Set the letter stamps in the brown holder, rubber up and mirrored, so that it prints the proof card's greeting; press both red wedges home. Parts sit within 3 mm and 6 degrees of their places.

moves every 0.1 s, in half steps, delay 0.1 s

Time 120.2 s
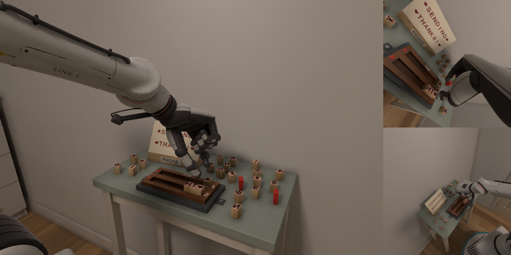C520 R506581402535592483544499590022t521537676i521597678m509562601r486557590l470556580e414489303

R617498531504512504500r500500503l500500502
R620498531510522512500m500500503l501500502
R623498531516532518500l501500502
R624498529519540521500l501500502
R620498528522544521500
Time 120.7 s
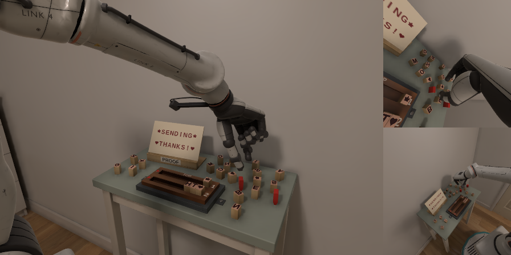C520 R537581411521596484558501581023t521536677i521597678m509562605r486557594l470556583e435487326

R611504525523542516500
R598514521522538512500
R567528514517528508500
R537540507511516503500
R514534502
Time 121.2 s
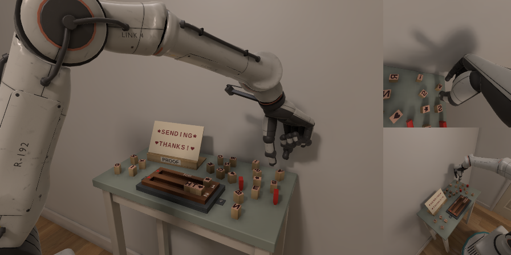C520 R563585419499600498583502556023t521536677i521597678m509562605r486557594l470556584e457495340

R501520501
R497508500
hold
hold
hold
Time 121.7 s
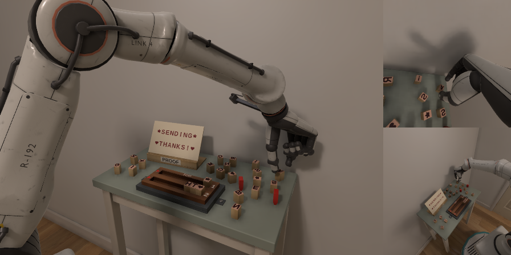C520 R566591420500600500584500554023t521536677i521597678m509562605r486557594l470556584e459496341

hold
hold
hold
R497498497
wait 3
R497498497t500503500i500498500
R494500497500498500500t500505499i500496499m500500497r500501497l500500498
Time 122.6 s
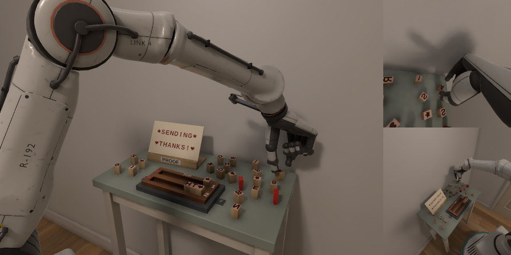C520 R565591420500600500584500554023t521536677i521597678m509562605r486557594l470556584e459496341

R493504499t500502500i500499500m500500501r499500500l500499500
R496506499500498500500t500504499i500497499m500500499r500500499l500500499
R499508499t500499500i500500501m500500502r500500502l500500501
R499508499t500502500i500498500m499500500r500500501
R499508499t500502500i500498500m500500497r500501497l501500498
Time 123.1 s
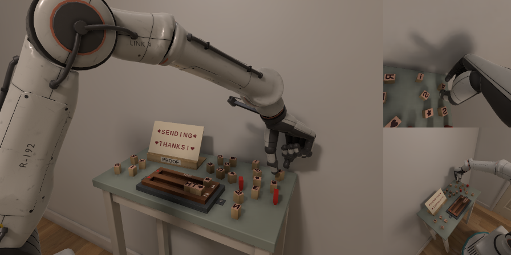C520 R564593419500600500584500555017t521540676i522595678m509562605r486557593l469556584e459496341

R499508499t500499500i500499500m500500501r500500501l501500500
R499508499t500503500i500495500r500500501
R499508499t499509500i500490500l500500502
R499508499t500504500i500494500
R499508499t500503499i500497499m500500498r500500498l500500499
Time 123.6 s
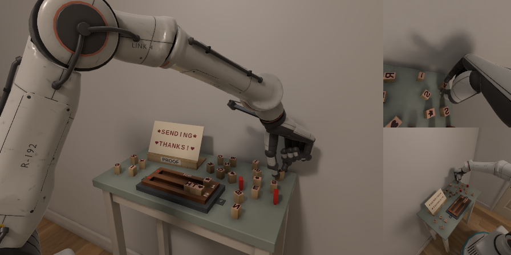C520 R564595420500600500584500555007t521546677i522587678m509561606r486557594l470556585e459496341

R499506499t500503499i500497499m500500496r500500496l501500496
Rt500505499m500499495r500500496
Rm500500495r500500496l501501496
Rm500500496r500501497
Rm500501497r500501497l500501498
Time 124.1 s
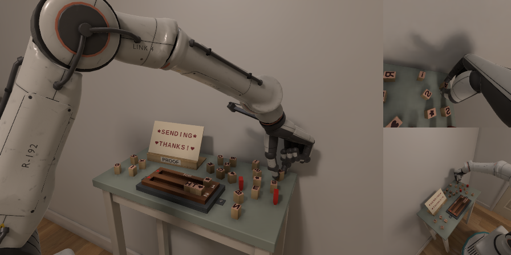C520 R564596420500600500584500555006t521547676i522587678m509562600r486557588l470556580e460497341

R500494497t501506498i501494498m500500497
R500484497t501510497i501490497m500500496r500501497l500501497
R494466497500506500500m500500496r500501496
R484444496499514501500m500500496l501501497
R471440492500526503500t501510498m500500496r499501496l500501497
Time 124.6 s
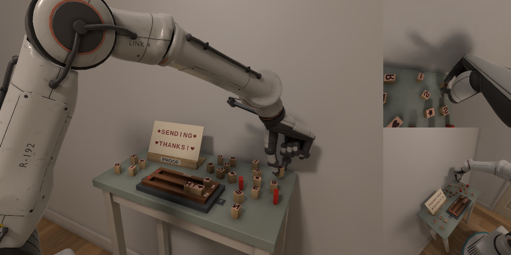C520 R564591419500600500585500552006t521547676i522586678m509562594r486559584l469558576e458496341

R460450490500540503500m500501496l500501497
R449468487497550503500
R442482486496558504500m500501498r500502498
R437492485497562506500
R439498483497564506500
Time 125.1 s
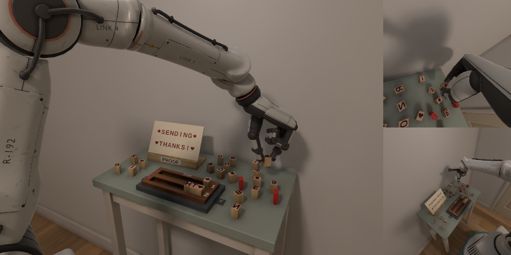C520 R551582416497600501599503510006t521548676i522586678m509564590r486560580l469559573e448492338

R437500482497566506500
R436500483497566506500
R437500482500564506500
R436500481500564506500
R436500481499564507500
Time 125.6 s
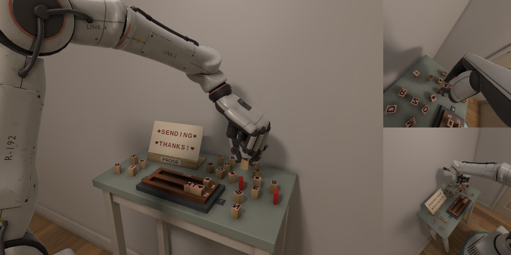C520 R534582411495600505587507451006t521548676i522586678m509564589r486561579l469559573e444491340

R434500482500566508500
R436502481502566507500
R436502481503564506500
R434502479503564506500
R433500481503564506500
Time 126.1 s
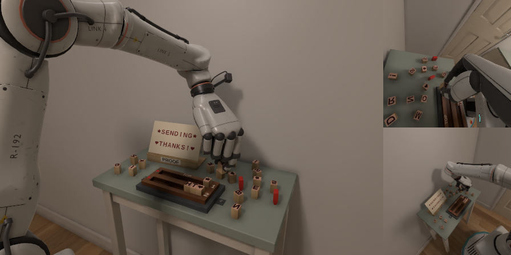C520 R515582406498599512536512407006t521548676i522586678m509564589r486561579l469559573e443492344

R433500481503564506500
R433502481503564506500
R433502481504566504500
R434500482503564503500
R439500483503560503500
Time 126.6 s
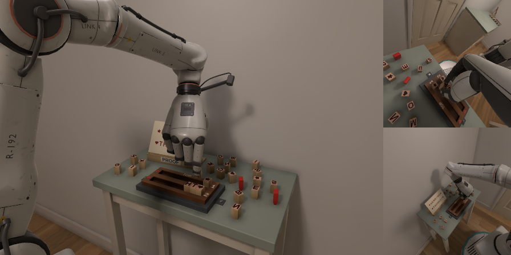C520 R499582402504599516482516403006t521548676i522586678m509564589r486561579l469559573e442491342

R449500484503550503500
R464502488503536503500
R480506495503518503500
R491508497500506503500
R497504497500502503500
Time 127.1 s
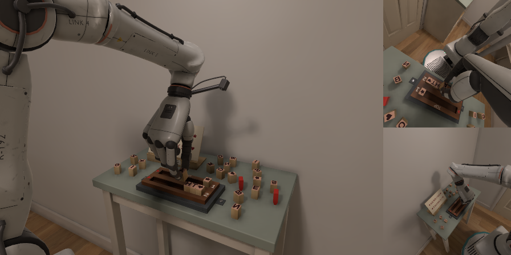C520 R489583400510598515450518415006t521548676i522586678m509564589r486561579l469559573e439490338

hold
hold
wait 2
R499500499499500501500
R500502500499502504500
R501504501497502506500
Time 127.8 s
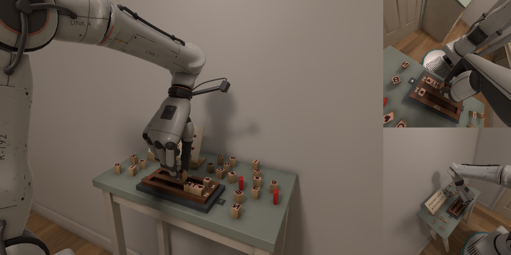C520 R489583400508599515450517415006t521548676i522586678m509564589r486561579l469559573e440490338

R503506500
R501508499
R500510497
R499510499
R499510499
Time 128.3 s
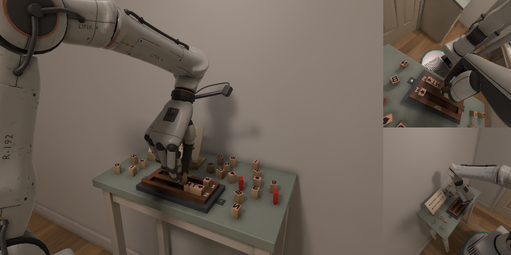C520 R489585400506599513449514415006t521548676i522586678m509564589r486561579l469559573e441491340

R500510497
R500510497
R500508497
R498508496
R497508494
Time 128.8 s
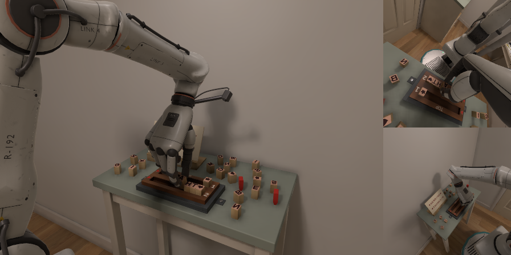C520 R489589400506599513449514415006t521548676i522586678m509564589r486561579l469559573e442491341

R500506497496500504500
R501506501489500506500
R506508505482500510500
R507508507479500513500
R506508505483500509500
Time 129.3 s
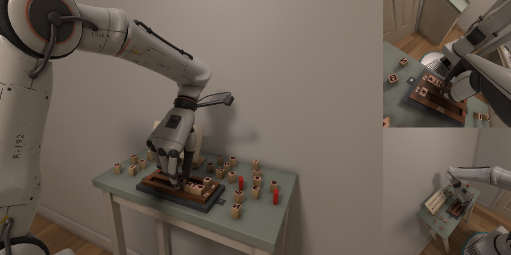C520 R489591400501600506448506415006t521547676i522585678m509564589r486561579l469559573e446493346

R501506501492500503500
hold
R500498497
hold
hold
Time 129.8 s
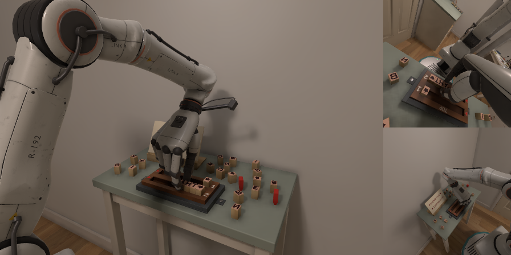C520 R490592401497600498448497414006t521547676i522586678m509564589r486561579l469559573e449497352

R499498499500498500500
R497498500500492500500
R496498499500488500500
hold
hold
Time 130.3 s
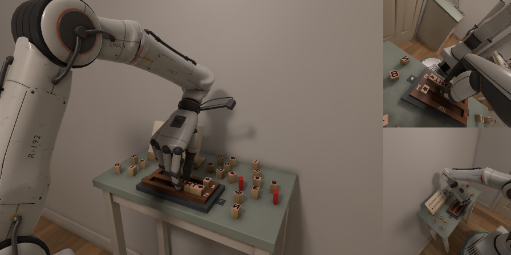C520 R490592401497600498453497412006t521547676i522585678m509564589r486561579l469559573e449497352

hold
R500498497500504503500
R503498494502510504500
R503500494502512504500
R501498496501506501500
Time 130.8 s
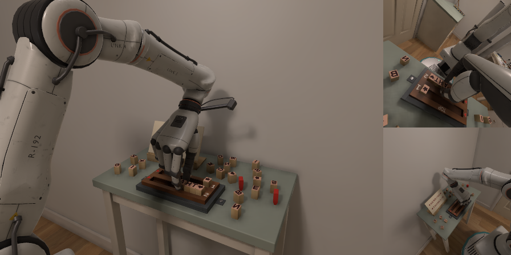C520 R490592401495600499449496414006t521547676i522585678m509564589r486561579l469559573e450497352

hold
hold
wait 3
R498500496
hold
hold
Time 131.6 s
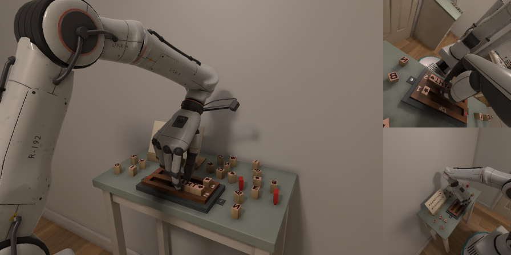C520 R490592401495600499448497415006t521547676i522585678m509564589r486561579l469559573e450497352

R500498494502500504500
R504500493513504521500
R507500490522506535500
R505500491516504526500
hold
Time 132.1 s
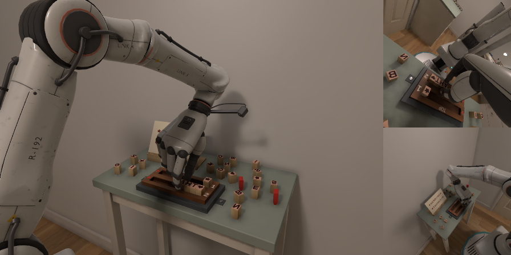C520 R490592400482598508447497415007t521547677i522585678m509564589r486561579l469559573e453497350

hold
hold
Rt501508498i501494499
R497502497t500502500i500498500
Rt500499500i500501500
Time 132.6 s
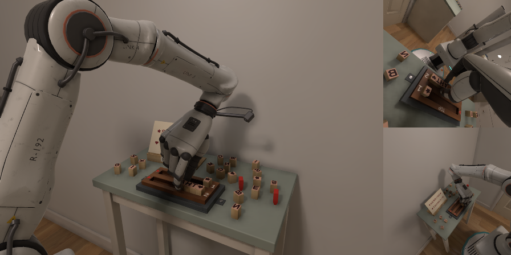C520 R490592400478597510446497416007t521547677i522585678m509564589r486561579l469559573e454497350

R499500499t500499500i500501500
R499500499t500498500i499502500
R500496497t500498500i499503500
R500486497t500494500i499505500m500500503r500499502l500499502
R500476497t501498500i500501500m500499507r500500504
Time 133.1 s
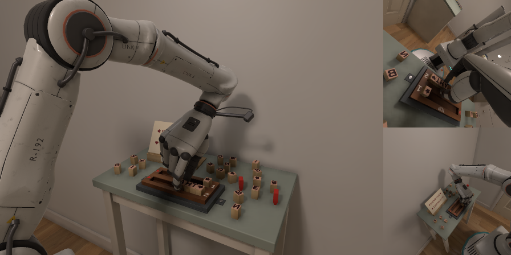C520 R490592400478597510446497416011t520544677i522588678m509564589r486561579l469559573e454497350

R501458499500498500500t501495500i500506500m500499505r500498505l501497508
R507448501500494497500t501495500i500506500m500496507r500496506l501499505
R527460512495484490500m500497506r500498508l501499503
R553480523491472483500m499498506r500499506l501500502
R576496533488458475500r500501505l500500502
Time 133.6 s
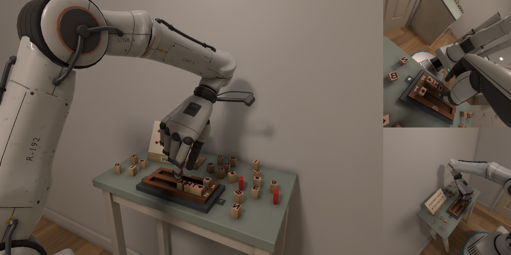C520 R493582401481598508451498413020t521536677i522596678m510560599r486557588l469557579e453497350

R593498538489448465500m500501503r500500503l500500502
R599498541492444462500m500501502l500500502
R600498540498444462500m500501502l501500502
R603500537503442459500m500501502l501500502
R601500535506442459500
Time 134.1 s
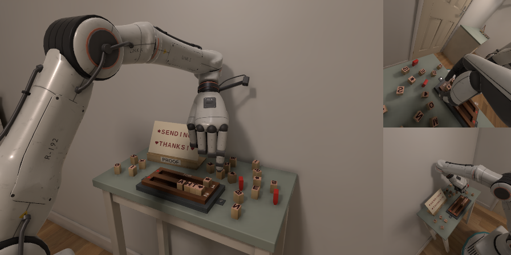C520 R519582411508600497495498400022t521536677i522597678m509560603r486557593l469556583e454503361

R596504533510446463500m500502502l500499501
R583512529512452467500l500499501
R556526520512466476500
R529540511508480486500
R513534504505490491500
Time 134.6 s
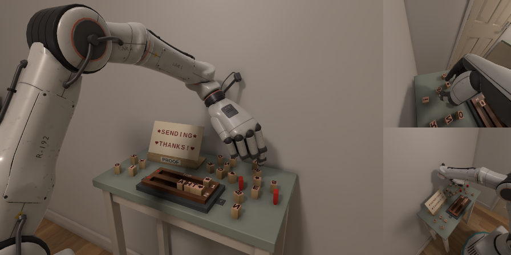C520 R544585420534593514539500408023t521536677i522597678m509562605r486557594l470555584e451499356

R503522500
R500508497501500499500
hold
hold
hold
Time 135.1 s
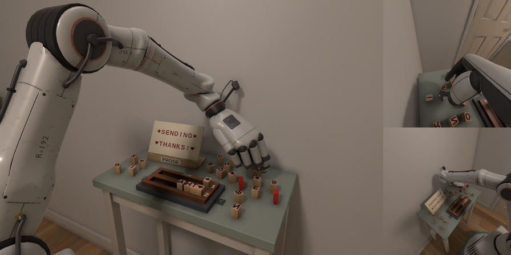C520 R546591421537591517542500409023t521536677i522597678m509562606r486557594l470555585e451499356

hold
Rt500502500i500498500
R501498499t500505499i500496499m500500497r500500498l501501498
R501498499500502500500t500505500i500495500m499500500r499500500l501500500
R503502497t500502500i500498500
R501504499t500502500i500497500m500500498r500501498l500500498
R500506497t499500500i500499500m500500501r500500501l500500501
R500508497t500503499i500496499m500500499r500500499l500500499
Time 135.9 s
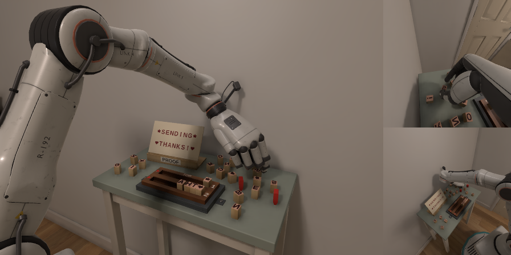C520 R547591421537591517542500409016t522541677i522593678m509562604r486557593l470556584e452500357

R500508497t500501500i499499500m500500502r500500502l500500502
R499508499t500502500i499497500m500501500r500501500l501500500
R499508499t500502500i500498500m500500497r500501497l501501498
R500508497t500499500i499500500m500500501r500500501l501500500
R500508497t500499500i500501500
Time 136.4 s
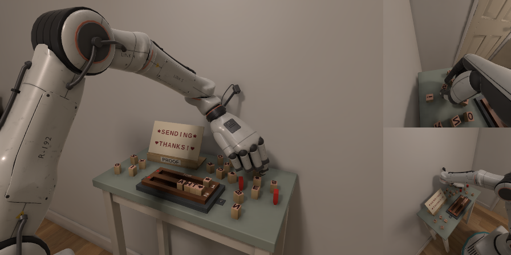C520 R547594421537591517541500409012t521543676i522590678m509562603r486558592l470556583e452500358

R499508499t500503500i501496500m499500503
R499508499t500507500m499500501l500500501
R500506497t500504500i501495500
Rt500499500i499500500
Rt500501499i500496499m501500498r500500498l500500498
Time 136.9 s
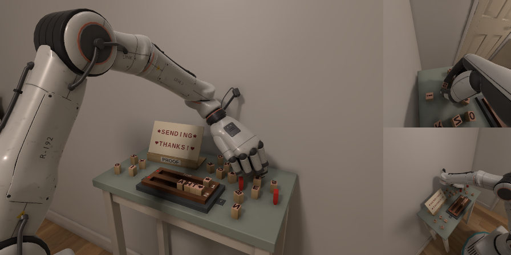C520 R547596421537591517542500409007t522546677i523587678m508562606r486557594l470556585e452501358

Rt500502499m501500496r500500496l501500496
Rt500504499m500500495r500500496
Rm500500495r500500496l501501497
Rm500500496r500501496l500501497
R500496500m500500497
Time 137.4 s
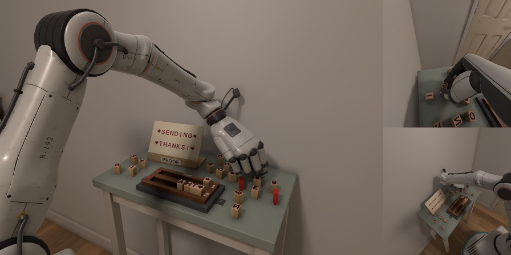C520 R547597421537591517542500409007t521546676i523586678m509562600r486557590l470556581e452501358

hold
hold
hold
R500488497t501507499i501494499m500500499r500501499l500500499
R499476499t501511497i501491497m500501496r500501497l500501497
R496454496501494501500i501490497m500500496r500501496
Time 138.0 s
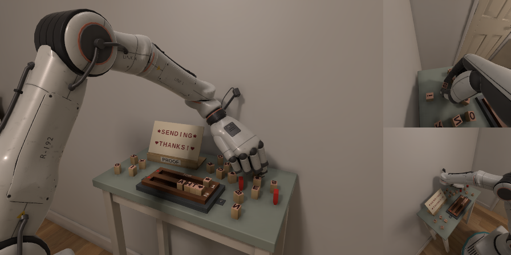C520 R547596421537591517542500409007t521546676i523586678m509562597r486558587l470557578e452501358

R488436492501484501500t501511497i501489496m500500496r499501496l501501497
R477428486501466501500m500500496r499501496l501501497
R467432483503450503500
R461446480504442504500m500501497r500502498l500501498
R457466479504436504500
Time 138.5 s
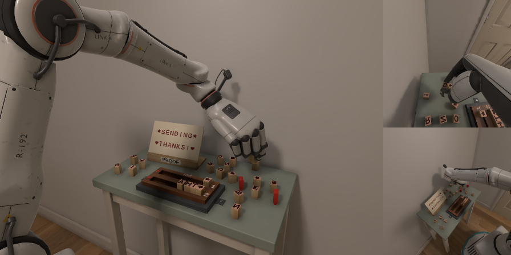C520 R542580419530592526562502422006t521547676i522585678m509563591r486559581l469559573e443492343

R457486481504436504500
R458494480504436504500
R463498481502440504500
R467498483502446504500
R471498487502452504500
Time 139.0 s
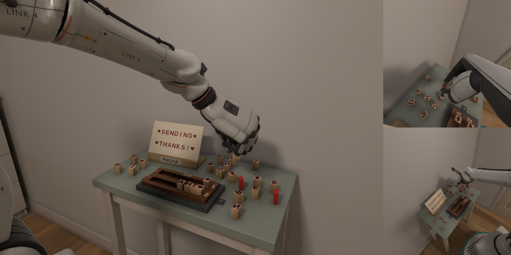C520 R529576415506591540596506471006t521547676i522585678m509564589r486561580l469559572e428486320

R476498488502456504500
R477498489502460504500
R477500489499462504500
R479500491499462504500
R479500491500462506500
